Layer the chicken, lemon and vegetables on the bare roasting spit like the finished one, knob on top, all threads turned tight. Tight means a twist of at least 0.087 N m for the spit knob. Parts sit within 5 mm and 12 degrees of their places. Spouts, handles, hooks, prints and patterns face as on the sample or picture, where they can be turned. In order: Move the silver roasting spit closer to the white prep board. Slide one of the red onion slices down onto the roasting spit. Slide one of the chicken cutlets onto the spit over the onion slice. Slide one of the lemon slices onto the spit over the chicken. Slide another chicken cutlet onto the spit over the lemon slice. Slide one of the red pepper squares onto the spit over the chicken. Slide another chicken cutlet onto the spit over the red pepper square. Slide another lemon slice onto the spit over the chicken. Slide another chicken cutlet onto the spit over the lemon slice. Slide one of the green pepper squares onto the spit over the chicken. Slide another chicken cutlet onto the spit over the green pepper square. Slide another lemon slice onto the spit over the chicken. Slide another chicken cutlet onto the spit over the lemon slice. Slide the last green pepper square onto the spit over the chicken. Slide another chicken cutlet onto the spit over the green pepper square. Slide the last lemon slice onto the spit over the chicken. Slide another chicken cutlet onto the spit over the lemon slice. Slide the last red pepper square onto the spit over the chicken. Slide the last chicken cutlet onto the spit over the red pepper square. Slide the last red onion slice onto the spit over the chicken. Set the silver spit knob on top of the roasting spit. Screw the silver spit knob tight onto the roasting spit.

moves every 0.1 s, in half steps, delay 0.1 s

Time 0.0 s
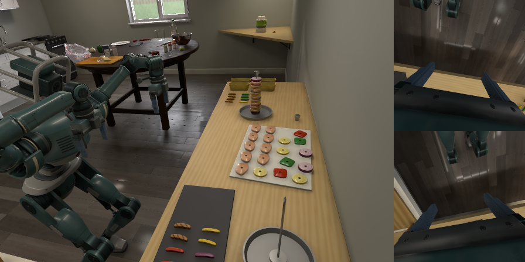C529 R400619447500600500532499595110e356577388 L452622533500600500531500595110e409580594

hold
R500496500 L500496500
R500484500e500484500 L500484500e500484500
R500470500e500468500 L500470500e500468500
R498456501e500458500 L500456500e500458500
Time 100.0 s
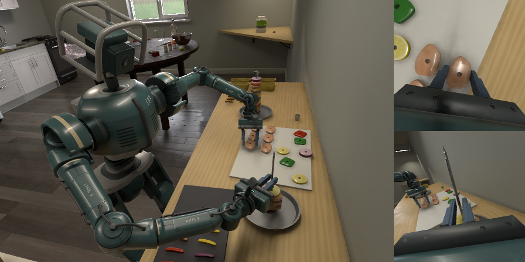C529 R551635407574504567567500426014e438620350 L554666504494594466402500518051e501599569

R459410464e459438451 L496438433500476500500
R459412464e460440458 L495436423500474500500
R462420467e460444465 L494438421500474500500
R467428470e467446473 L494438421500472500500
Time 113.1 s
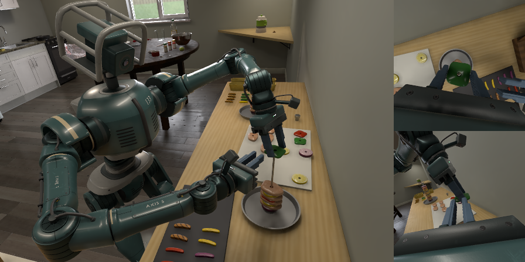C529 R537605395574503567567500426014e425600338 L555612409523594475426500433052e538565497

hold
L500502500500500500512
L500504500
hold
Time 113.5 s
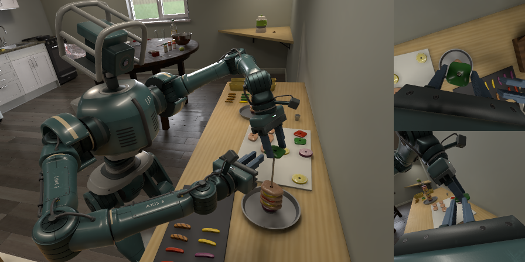C529 R537605394574503567567500426014e425600338 L555613409523594475426500433061e539565497

L500498500
L500480503
L501462507
L506462526500506500500
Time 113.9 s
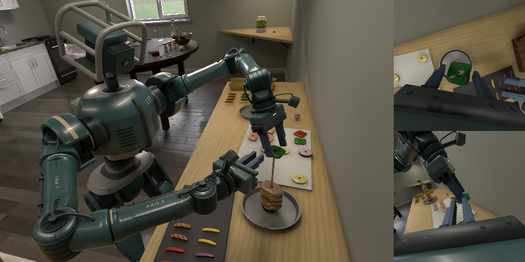C529 R537605394574503567567500426014e425600338 L555609410523594475426500433064e538564498

R503500503 L511474551500514500500
R518498516 L517490577500522500500
R535496533 L522500594500528500500
R554496549 L522518601501530502500
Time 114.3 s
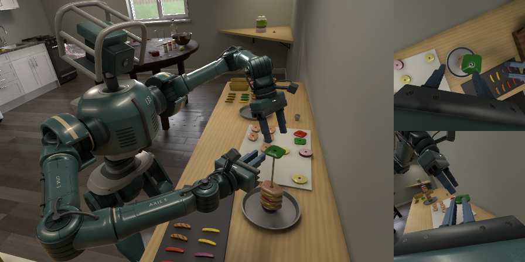C529 R541604398574503568568500426014e429600340 L558606425519594471417500445064e538567514

R564498558 L520534598501528502500e486538595
R564504558 L519550591500528500500
R555508550 L518560584500528500500
R538520533 L517568580500530500500
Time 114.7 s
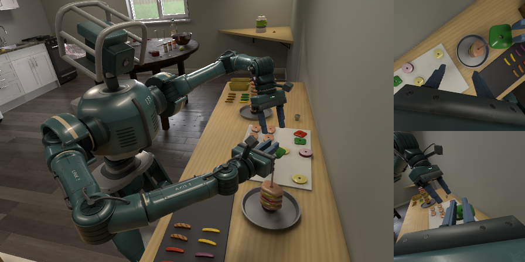C529 R554605410574503568568500426014e443601349 L562616445513594468407500463064e534577533

R520532517 L516570578500530500500
R507542505 L516570575500528500500
R501552502 L515572574501528502500
R502584499 L516574575501528502500
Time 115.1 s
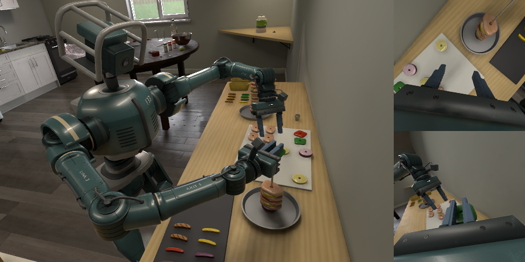C529 R557610412574502568568499426014e446605352 L565629460506594466402500482064e529584544

R503610497 L519576575500530500500
R503620497 L519574575500530500500
R503622497e496568529 L517574577500528500500
R503610497e498556528 L520576577500528500500
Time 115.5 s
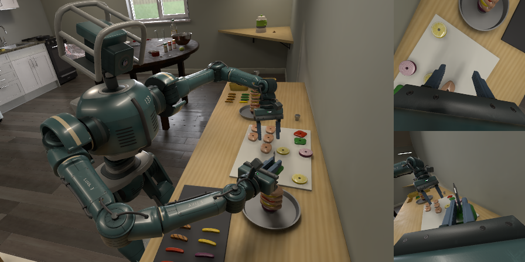C529 R557628412573502568568499427014e445618355 L568645477498594465400500504064e522590553

R503590497e498544525 L520574577502530499500
R503570497e498532520 L519570573502528499500
R503554497e500522516 L514562564500524500500
R503538497e501514510 L512546545500518500500
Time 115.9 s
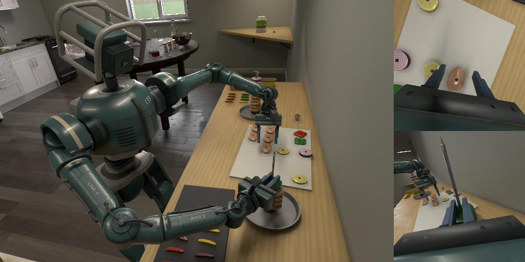C529 R557643413573502568568500427014e445628361 L571662495491594466404500526064e518593557

R503526497e500508506 L509528529500512500500
Re500504503 L506512513
L503506503
hold
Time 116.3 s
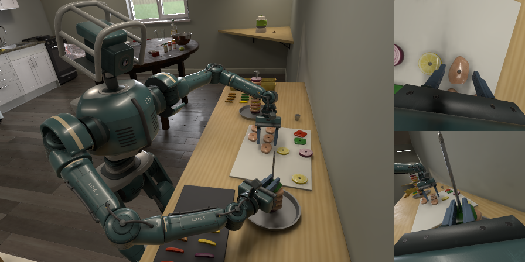C529 R557644413573502568568500427014e445628361 L572666499489594467405500532064e518593557

L502502499
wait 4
L503502497
hold
hold
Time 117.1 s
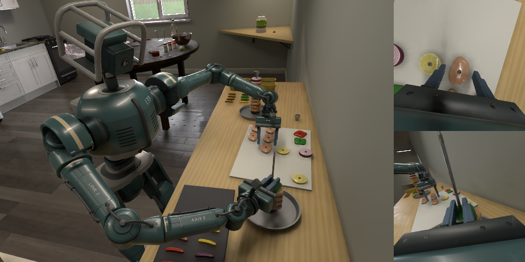C529 R557644413573503568568500427014e445628361 L572666499489594467405500531064e519593557

hold
R502522496 L502518499501498502497
R502526496 L500534497501496502496
L500534497
L500524500500500500497
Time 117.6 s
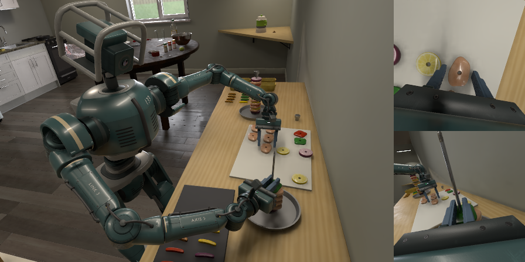C529 R557644413573502568568500427014e445628361 L572670499489594467405500530060e520594556

L501514502
L503506500500500500497
hold
L502502499500500500497
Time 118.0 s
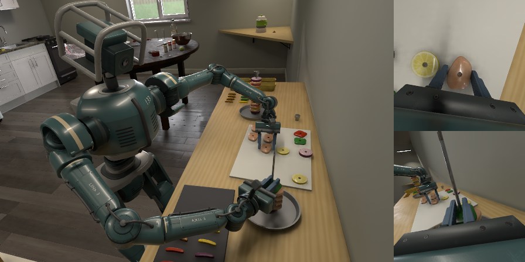C529 R557644413573502568568500427014e445629361 L572672499490594467405500530054e520594555

hold
R502516496 L503502500500500500497
R500500494
R496476493 L502500499
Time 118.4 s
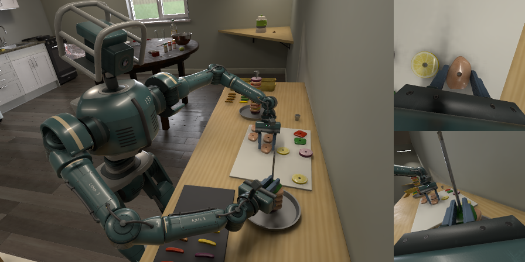C529 R557644413573502568568500427014e445628361 L572672499490594467405500530051e520594555

R483446483 L500480497500500500496
R468428472 L496456493500498500509
R459420464 L490440469500486500500
R457418461 L483436446500476500500
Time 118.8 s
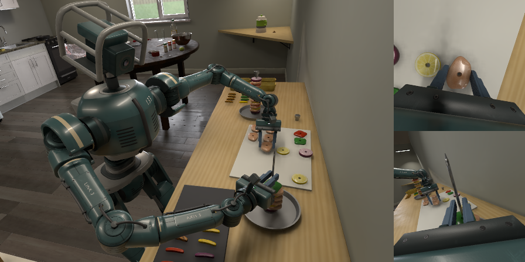C529 R552633408574504567567500426014e439619351 L572666497490594467404500528051e518593557

R455418459 L481434430500470500500
R455420462e457436455 L478432424500468500500
R459424464 L474430420500466500500
R465434467 L474432420500466500500
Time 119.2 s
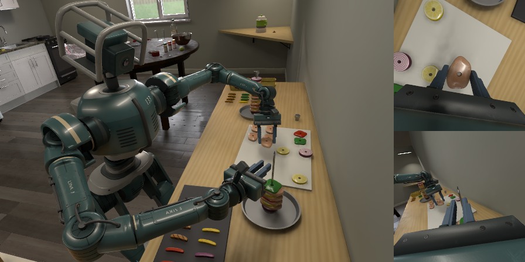C529 R542614399574504567567500426014e429606341 L567651482499594466400500506051e520592556

R475452477 L475434417500466500500e527480470
R484470487 L475434417498464501500e532472460
R492488494 L475434417498464501500
L475436417501464502500
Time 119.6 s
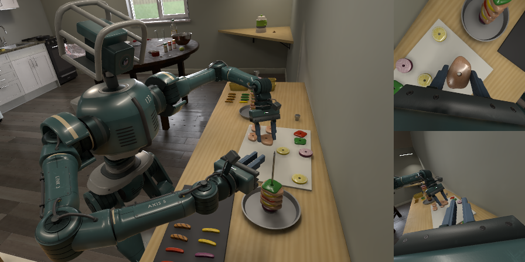C529 R538605395574503567567500426014e425601338 L562636464508594466402500479051e527587548

L473438415501466502500
L473440415500466500500e536454428
R500500500 L473442415497466500500
L473442415498466501500
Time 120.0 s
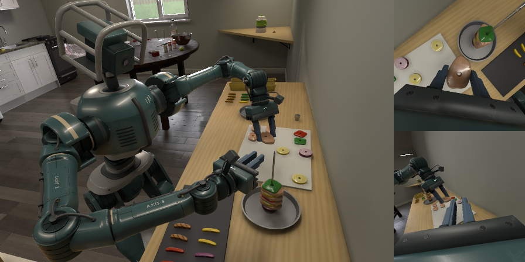C529 R537605395574503567567500426014e425601338 L557623445516594470411501455051e535577532

L474446420500466500500
L477450426500470500500
L482464444500478500500
L489478468500486500500
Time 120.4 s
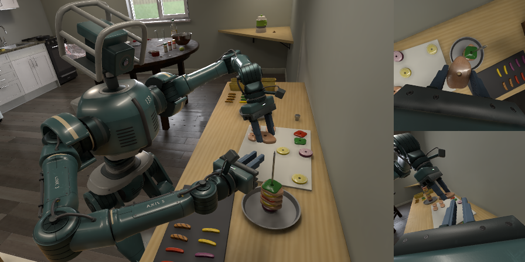C529 R537605394574503567567500426014e425601338 L551611428522594474423500436051e538568515

L496490485
hold
hold
hold
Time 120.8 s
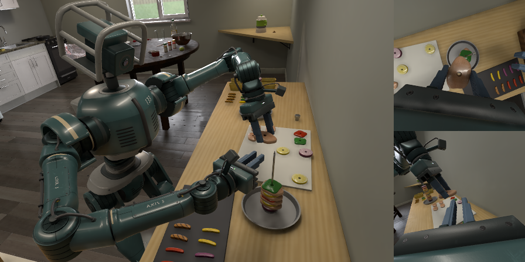C529 R537605395574503567567500426014e425601338 L551609425523594475426500433051e538567513

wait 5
L498500501
hold
hold
hold
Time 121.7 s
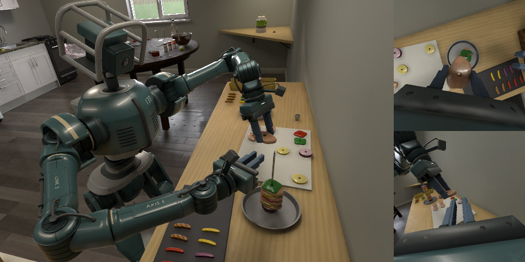C529 R537605395574503567567500426014e425601338 L550609425523594475426500433051e538567513

L505500481e499490483
L508500460
L512500443
L514502439
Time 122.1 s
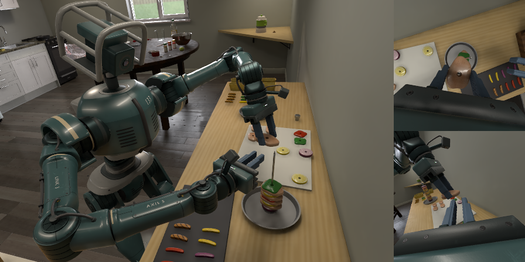C529 R537605394574503567567500426014e425601338 L552609418523594475426500433051e539565506

L512504448
L509508464
L505512481
L500514494
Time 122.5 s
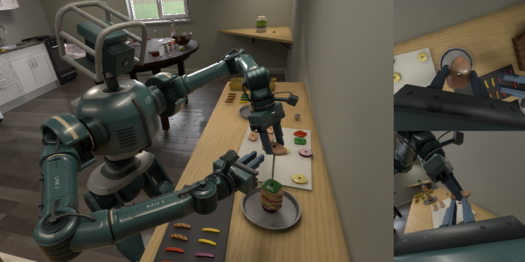C529 R537605395574503567567500426014e425601338 L554611410523594475426500433051e539565498

L500510500
hold
hold
L501502502500500500519
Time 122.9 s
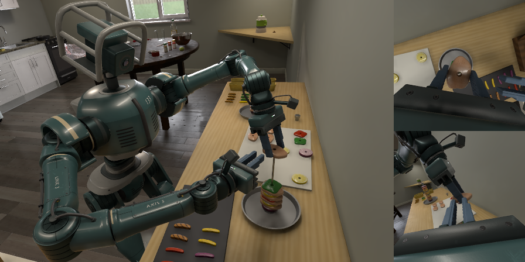C529 R537605395574503567567500426014e425601338 L554613409523594475426500433051e539566497

hold
hold
L498498501
L498482501
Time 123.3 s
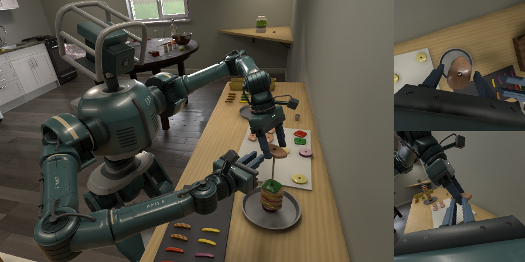C529 R537605395574503567567500426014e425601338 L554613409523594475426500433070e539566498

L495466504
L489468517499496498500
R503500503 L481482537499492498500
R517498517 L473500562497490497500
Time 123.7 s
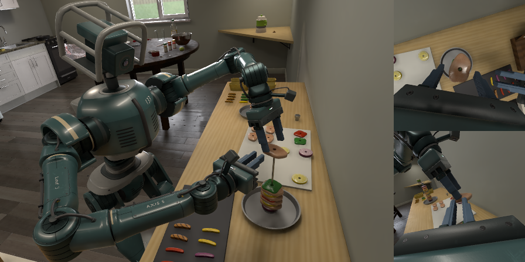C529 R538605395574503567567500426014e425601338 L552607413524594475428500431070e538564501

R537496534 L470518580495486497500
R557496552 L486538583496484498500e494516580
R567498558 L505552574497484497500
R563504557 L529566556497484497500
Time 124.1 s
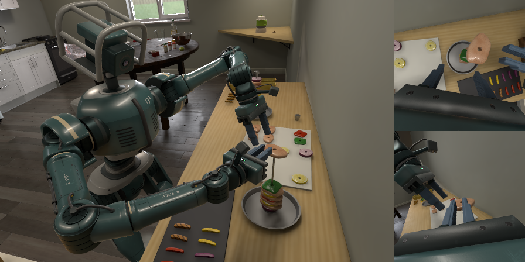C529 R547604403574503568568500426014e433601342 L548612428529592475435500424070e538566515

R554510549 L548574541497484497500
R537524532 L562578527497484497500
R517536514 L567576514496484495500
R505546503 L567574512498484494500
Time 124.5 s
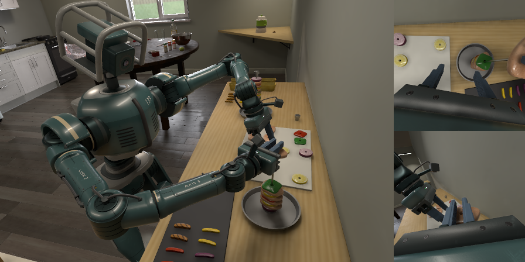C529 R557608412574503568568500426014e445603351 L559629437535591477445499417070e538575524

R501566502 L570574512498484494500
R503602500 L571576510497484497500e506522492
R502620499 L571578510497484497500
R502622499e495568525 L571576510498484494500
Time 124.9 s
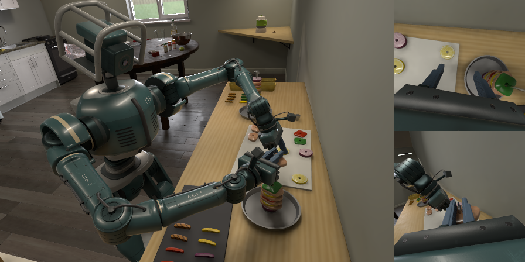C529 R557621412574502568568499426014e445615354 L575647440541589480457500410070e539582523

R502618499e496562527 L571576510498484494500
R502602499e495552525 L566570510498484494500
R502584499e498540523 L559562508499486496500
R502568499e497530518 L544546505499490498500
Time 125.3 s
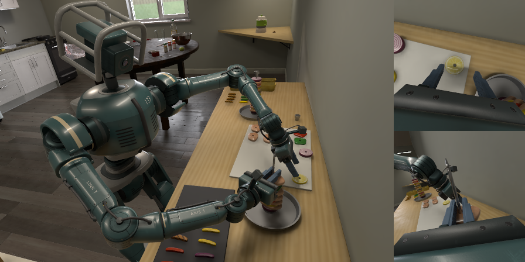C529 R557636412573502568568499427014e445624358 L588660442546587484466500406070e541587519

R502558499e499522514 L527528504499494498500
R502542499 L511514501
L506506500
hold
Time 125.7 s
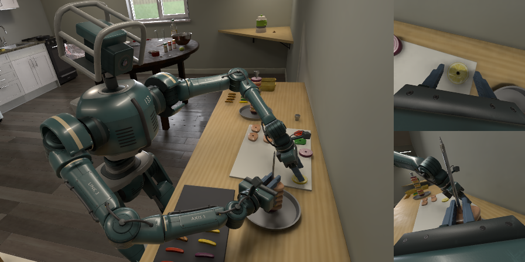C529 R557641412573502568568499427014e445627361 L592665443548586485470500405070e542590516

hold
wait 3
L506504498
L506506498
hold
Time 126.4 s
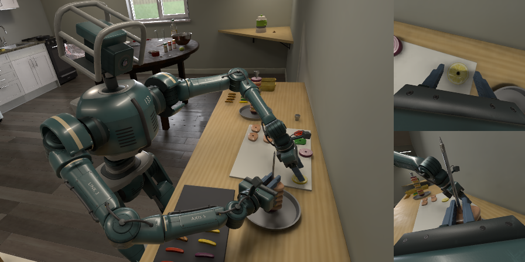C529 R557641412573502568568499427014e445627361 L593665443548586485470500405070e542590516

L504504499
hold
L504506499500500500497
L502518499500500500496
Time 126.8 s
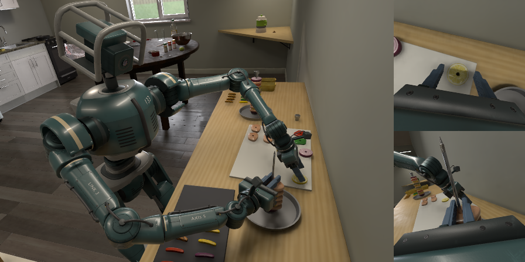C529 R557641412573502568568499427014e445627361 L593666443548586485470500405069e542590516

L502532499
L502534499500500500497
L502526499
L503514500500500503497
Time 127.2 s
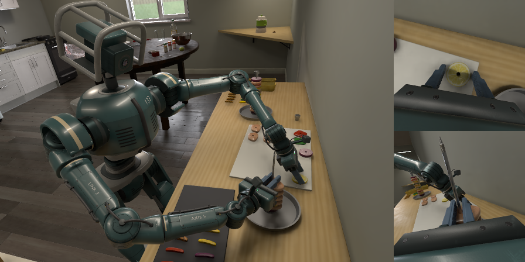C529 R557641412573502568568499427014e445627361 L593670443548586485470500405063e542592515

hold
L503504497500500500500
hold
L503504500
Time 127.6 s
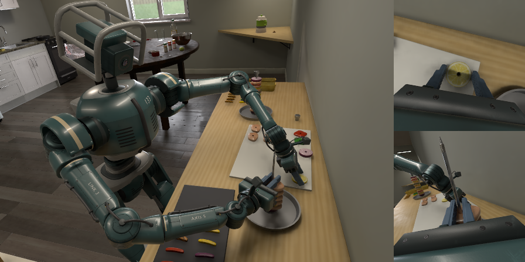C529 R557641412573502568568499427014e445627361 L593672443548586485470500405060e542593514

L503502500500500500497
L503502500500500500496
hold
hold
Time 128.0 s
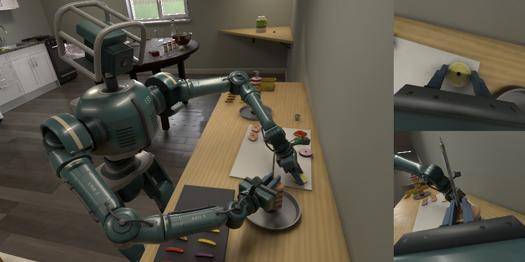C529 R557641412573502568568499427014e445627361 L593671443548586485470500405057e542593515

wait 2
R500512497 L502482499
R496490495 L496456495501502502500
R486462486 L480432488501512502500e496468517
R474434478 L460418481500524500500e492462528
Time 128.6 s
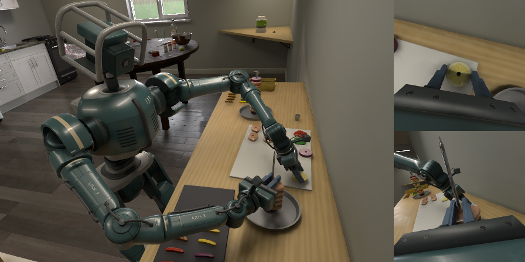C529 R557640412574504568568500426014e444624357 L592665442547587484468500405057e542589517

R462424467 L450414474499528498500e490464529
R455424459 L446416473500530500500e491466521
R453420456 L444414471501530502500
R452422459 L443416472501530502500
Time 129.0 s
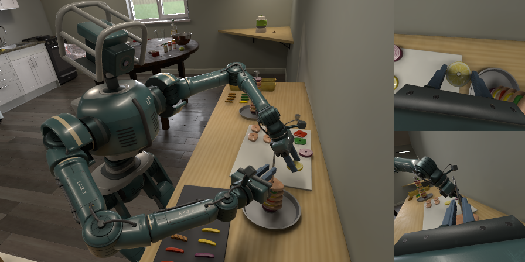C529 R549625405574504567567500426014e437616348 L582648437544586475451500413057e540583521

R457426461 L442416471500530500500
R460436465 L442418471500530500500
R471454475 L442418471500530500500
R482470484 L437418469500530500500
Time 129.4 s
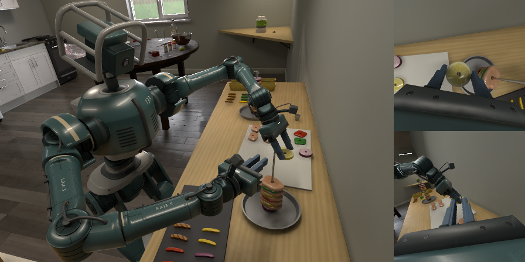C529 R539607396574504567567500426014e426603339 L568628430536586465431500428057e538576523

R493486495 L442426471501528502496e495466488
L447434474501526502509
L460452481500518500500
L477472488498510501500
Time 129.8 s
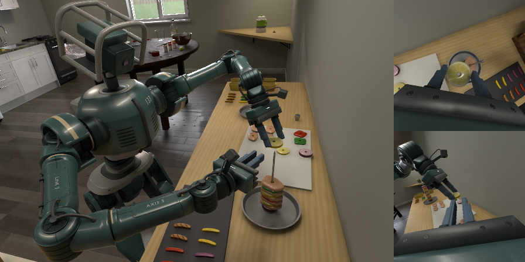C529 R538605395574504567567500426014e425601338 L557613425529587460418500442057e537571521

L491488495
L497496500500502500500
L500500500
hold
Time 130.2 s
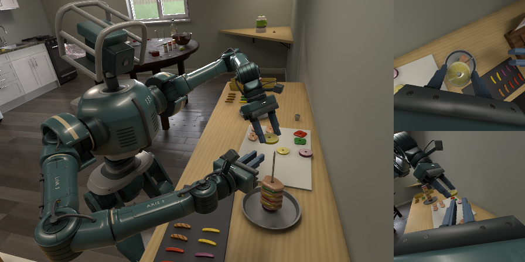C529 R538605395574503567567500426014e425602338 L554609423527587458416500446057e537569521

hold
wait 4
L497498500
hold
L497498500
